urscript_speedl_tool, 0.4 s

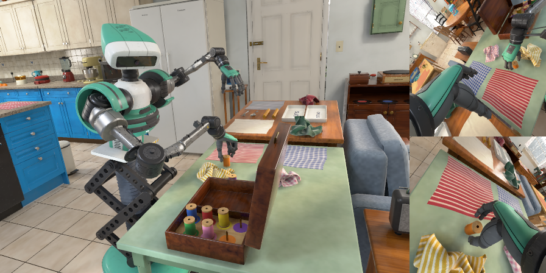R 55 517 1224, 0 100 -1, 66 1 75, 52, tips 15 13 125, 24 80 125, 7 80 126, -10 40 66, -21 39 59. L 106 260 1435, 0 100 0, -56 0 83, 96, tips 15 12 123, 21 -106 124, 4 -106 125, -13 -107 122, -28 -104 102. Base. Camera 564, -3 32 95, 100 9 0

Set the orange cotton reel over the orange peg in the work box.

speedl(in_tool([-0.001, -0.002, 0.003, 0.00, 0.00, 0.00]), a=5) # right
rq_move(139) # right
set_thumb([0.000, 0.016, 0.000]) # right
set_index([0.000, -0.012, 0.000]) # right
set_middle([0.000, -0.014, 0.000]) # right
set_ring([0.000, 0.000, 0.000]) # right
set_little([0.000, 0.000, 0.000]) # right
speedl(in_tool([0.000, 0.000, 0.000, 0.00, 0.00, 0.00]), a=5) # left
rq_move(0) # left
set_thumb([0.000, 0.000, 0.000]) # left
set_index([0.000, 0.000, 0.000]) # left
set_middle([0.000, 0.000, 0.000]) # left
set_ring([0.000, 0.000, 0.000]) # left
set_little([0.000, 0.000, 0.000]) # left
set_base([0.000, 0.000, 0.000])
